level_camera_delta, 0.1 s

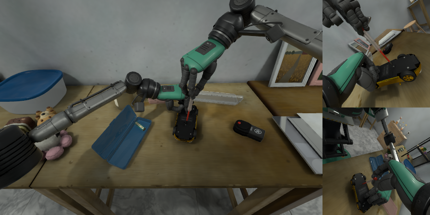R 88 241 331, -8 100 -1, -87 -8 -48, 3, tips 15 39 124, 24 56 125, 7 57 125, -10 43 56, -22 42 51. L 86 367 386, 47 88 3, -88 47 -2, 0, tips 21 -44 80, 17 -50 125, 6 -44 74, -10 -40 66, -22 -38 60. Base. Head 5 25. Camera 418, -2 67 75, 100 2 0

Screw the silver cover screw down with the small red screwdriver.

R497502500501499496497t502511496i498494498m500495498r500499500l501499501 L500501500500500500500t500500500i499496500m500500500r500500500l500500500 B500500500 E499500
